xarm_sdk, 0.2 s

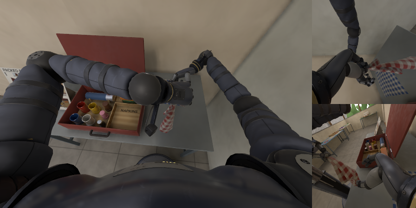R 473 -144 292, -80 25 -55, 29 96 0, 57, tips 15 11 124, 24 83 126, 6 83 125, -10 40 66, -21 39 60. L 358 -105 377, 58 -8 -81, 15 99 1, 0, tips 14 -42 123, 25 -48 125, 6 -44 124, -10 -43 56, -22 -42 51. Base. Head -3 58. Camera 119 -4 727, 53 -3 -85, -5 -100 0
right.set_servo_cartesian([473.0, -144.1, 291.6, 179.9, -56.8, 163.0])
right.set_gripper_position(509)
right.move_thumb(14.8, 10.5, 124.4)
right.move_index(23.8, 83.3, 125.6)
right.move_middle(6.1, 82.7, 125.2)
right.move_ring(-9.8, 40.2, 65.9)
right.move_little(-21.0, 38.9, 59.6)
left.set_servo_cartesian([358.0, -104.8, 377.2, 179.6, 35.7, 171.0])
left.set_gripper_position(0)
left.move_thumb(14.3, -41.7, 123.4)
left.move_index(24.8, -48.4, 125.1)
left.move_middle(5.8, -43.7, 123.6)
left.move_ring(-10.0, -42.7, 55.7)
left.move_little(-21.8, -41.6, 50.7)
base.move(0.0, 0.0, 0.0)
head.move(-3.0, 58.1)

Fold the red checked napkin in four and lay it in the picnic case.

right.set_servo_cartesian([472.5, -145.4, 291.5, 180.0, -57.0, 161.9])
right.set_gripper_position(536)
right.move_thumb(14.9, 7.0, 124.4)
right.move_index(23.8, 86.3, 125.6)
right.move_middle(6.1, 86.3, 125.2)
right.move_ring(-9.9, 40.1, 65.5)
right.move_little(-20.7, 38.9, 59.7)
left.set_servo_cartesian([358.0, -105.0, 377.4, 179.6, 35.6, 171.0])
left.set_gripper_position(4)
left.move_thumb(19.4, -73.3, 106.4)
left.move_index(18.0, -31.6, 116.4)
left.move_middle(3.8, -31.3, 115.3)
left.move_ring(-10.5, -42.2, 56.1)
left.move_little(-21.3, -41.4, 51.3)
head.move(-3.0, 57.9)
